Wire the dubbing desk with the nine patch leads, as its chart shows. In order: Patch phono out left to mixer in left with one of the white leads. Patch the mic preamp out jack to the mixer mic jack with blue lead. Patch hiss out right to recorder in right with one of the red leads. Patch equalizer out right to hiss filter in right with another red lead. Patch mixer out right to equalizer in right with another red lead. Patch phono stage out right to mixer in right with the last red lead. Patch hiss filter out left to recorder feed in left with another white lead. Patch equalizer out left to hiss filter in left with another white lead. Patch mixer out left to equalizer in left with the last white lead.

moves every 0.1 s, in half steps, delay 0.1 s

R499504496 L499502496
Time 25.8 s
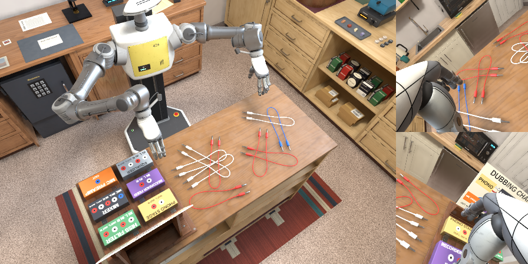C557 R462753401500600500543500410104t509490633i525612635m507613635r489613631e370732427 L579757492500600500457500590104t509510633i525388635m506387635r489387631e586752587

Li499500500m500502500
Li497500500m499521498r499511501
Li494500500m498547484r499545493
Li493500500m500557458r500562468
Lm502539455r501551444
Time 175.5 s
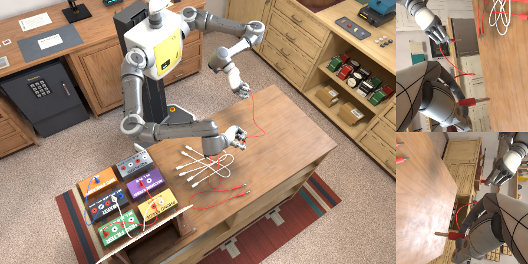C557 R559768411581559496505500600001t518538622i520562624m507549568r489547560e441747413 L569759480581558495506500600001t518461622i520437624m507452568r489453560e587742573

R504506499t499507497i500492496
Rt499504498i499495497
Rt499504498m500500501r500499501
Rt499505499i501495498 L504504499
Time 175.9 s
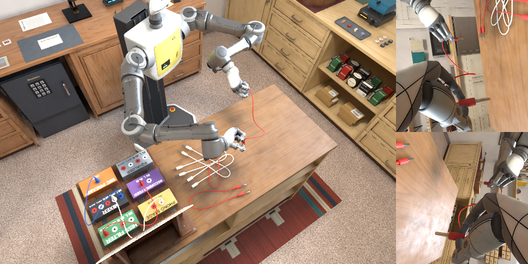C557 R559768411581558497504500600002t517537622i519562624m507549568r489547561e441747413 L569758480581558496505500600001t518461622i520437624m507452568r489453560e587742573

Rt499506499
R504504501t499506499m500500501 L506504500
Rt499505498
Rt499505498 L504504501
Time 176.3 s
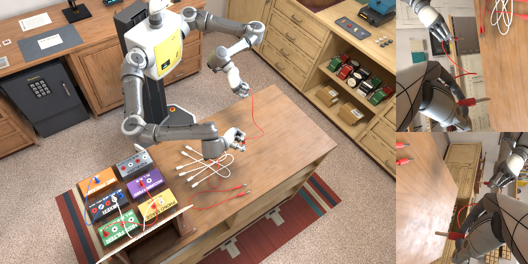C557 R559768411581559497504500600002t517537622i519562624m507548569r489546561e441747413 L569758480581558496505500600001t518461622i520437624m507452568r489453560e587742573

Rt499505498
Rt499505498
Rt499505498
Rt499505498 B499498500
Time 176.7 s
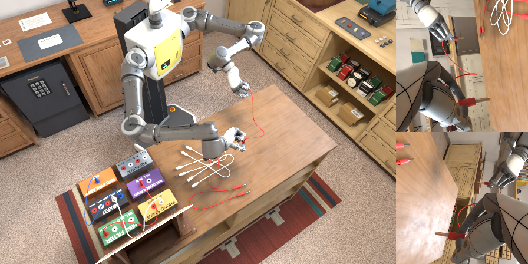C557 R559768411581559497504500600002t517537622i519562624m507548569r489546561e441747413 L569758480581558496505500600001t518461622i520437624m507452568r489453560e587742573

Rt499505499 B497493500
Rt499505499 B494486500
Rt499505498 B490479499
Rt499505498 B487472499
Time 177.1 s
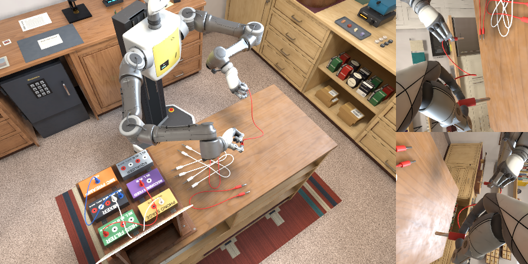C557 R555768408581559496504500600002t517537622i519562624m507548569r489546561e436747410 L565758478581559496506500600001t518461622i520437624m507452568r489453560e582742570

Rt499505498 B484465499
Rt499505499 B481458499
Rt499505499 B478453498
Rt499505499 B476448498
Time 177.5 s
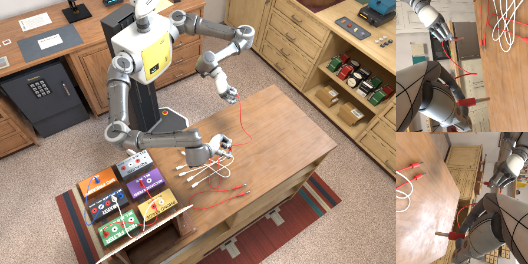C557 R538768399581559496505500600002t517537622i519562624m507548569r489546561e420747401 L549758468581558495506500600001t518461622i520437624m507452568r489453560e567742561

Rt499505498 B474443498
Rt499505498 B473439498
Rt499505498 B471436497
Rt499505498 B470434497
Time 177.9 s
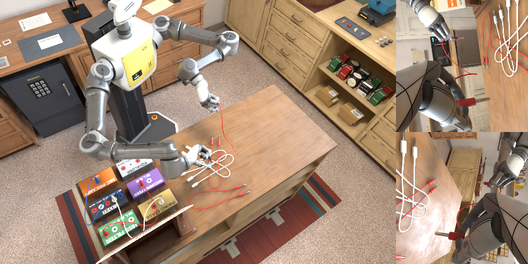C557 R513768384581559496505500600002t517537622i519562624m507548569r489546561e396747388 L524758454581558495507500600001t518461622i520437624m507452568r489453560e543742546

Rt499505499i501494497 B469433498
Rt499505499 B469431498
Rt499505499 B469431498
Rt499505498 B468431497
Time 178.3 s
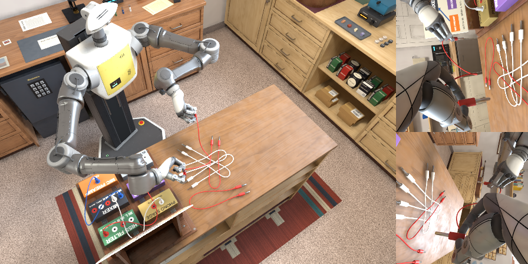C557 R485768369581559495506500600002t517537622i519562624m507548569r489546561e368747373 L497758438581558494507500600001t518461622i520437624m507452568r489453560e516742530

Rt499505498 B469434497
Rt499505498 B470436497
Rt499505499 B472438498
Rt499505499 B474442498
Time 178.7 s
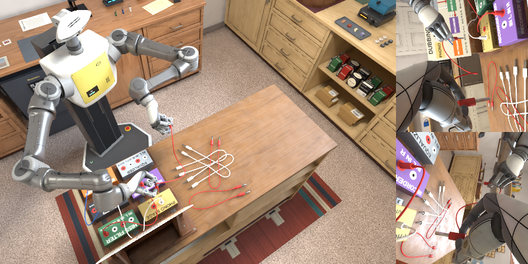C557 R458768354581559495507500600002t517537622i519562624m507548569r489546561e341747359 L470758423581558494508500600001t518461622i520437624m507452568r489453560e490742515

Rt499505499 B476447498
Rt499506498 B478452498
Rt499506498 B481458499
Rt499506498 B483463499
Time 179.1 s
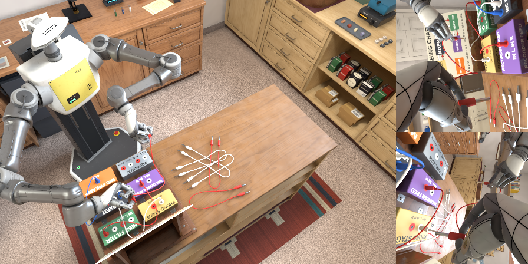C557 R438768342581559494507500600002t517537622i519562624m507548569r489546561e320747348 L450758411581558493508500600001t518461622i520437624m507452568r489453560e471742504

Rt499505498 B486470499
Rt499505499 B489477499
Rt499505499 B493484499
Rt499506499 B496491500
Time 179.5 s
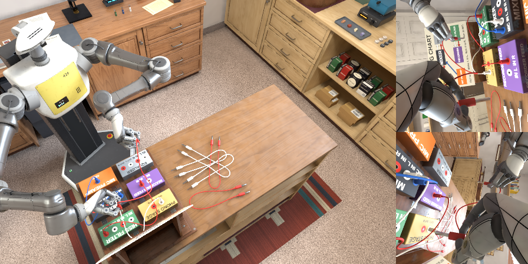C557 R427768337581558494507500600002t517537622i519562624m507548569r489546561e310747343 L440758406581558493509500600001t518461622i520437624m507452568r489453560e461742498

Rt499506498i501495498
Rt499506498
Rt499505498
Rt499505498
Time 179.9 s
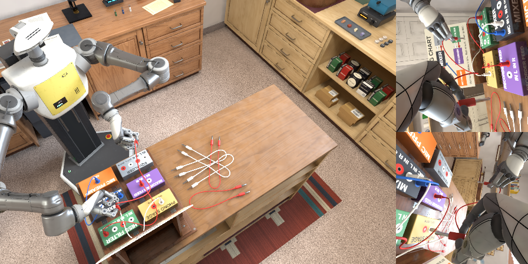C557 R427768337581559494507500600002t517537622i519562624m507549569r489546561e309747342 L440758406581558493509500600001t518461622i520437624m507452568r489453560e460742498

Rt499505498 L499502498
Rt499505498
Rt499505498
Rt499505499
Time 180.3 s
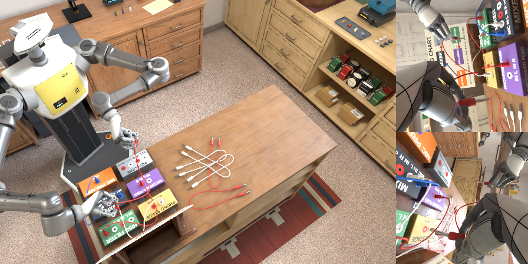C557 R427768336581559494507500600002t517537622i519562624m507549569r489546561e309747342 L439758406581558493509500600001t518461622i520437624m507452568r489453560e460742498

Rt499505499
Rt499505499
Rt499506498
Rt499506498
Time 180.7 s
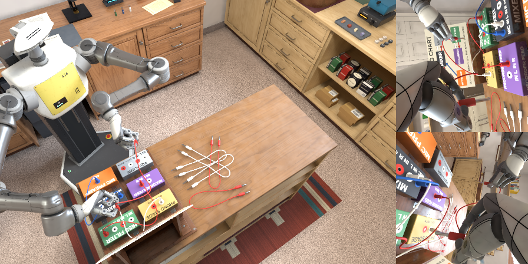C557 R427768336581559494507500600002t517537622i519562624m507549569r489546561e309747342 L439758406581558493509500600001t518461622i520437624m507452568r489453560e460742498

Rt499505498
Rt499505498
R502520493500494500500t499505498 L498510499
R499544482500486500500t499505498 L486520495
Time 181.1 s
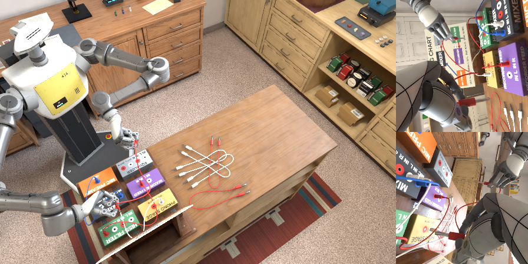C557 R427769336581559495506500600002t517537622i519562624m507549569r489546561e310748343 L439759406581558493509500600001t518461622i520437624m507452568r489453560e460743497

R501574471500478500500t499505499 L470536489
R501592465500474500500t499505499 L459550484501502502500
R501592473501478502500t499506498i501494497e534530510 L461548483
R502572485499488502500t499508497i501493496m500500499e512518505 L475534490
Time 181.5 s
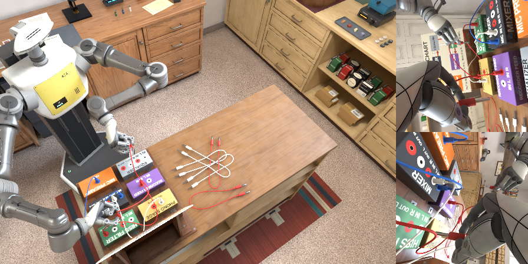C557 R426786331581558509490499599002t517537622i519562624m507549569r489546561e320756345 L431767403580559492510500600001t518461622i520437624m507452568r489453560e457748491

R503544495t499509497i501492496r500500499e491508498 L487518497
Rt499508498i501493497m500500499
Rt500505499i501495498
Rr500500501
